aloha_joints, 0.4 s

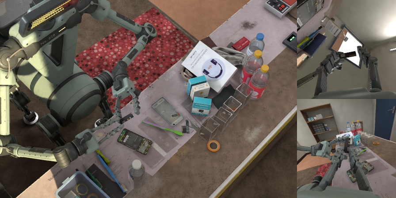R joints 42 38 -21 96 -61 66 -28, 590 -76 161, 14 99 -9, 89 -16 -42, 18. L joints 37 37 -51 128 -13 -37 25, 588 -14 150, 81 -56 14, 40 71 58, 71. Torso joints 217. Camera 1189 -553 1666, -34 37 -86, 71 71 2
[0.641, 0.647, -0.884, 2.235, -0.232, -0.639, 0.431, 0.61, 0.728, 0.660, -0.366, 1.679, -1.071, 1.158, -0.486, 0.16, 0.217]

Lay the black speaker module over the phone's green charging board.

[0.668, 0.630, -0.892, 2.212, -0.219, -0.628, 0.422, 0.61, 0.727, 0.660, -0.366, 1.679, -1.071, 1.158, -0.486, 0.14, 0.217]
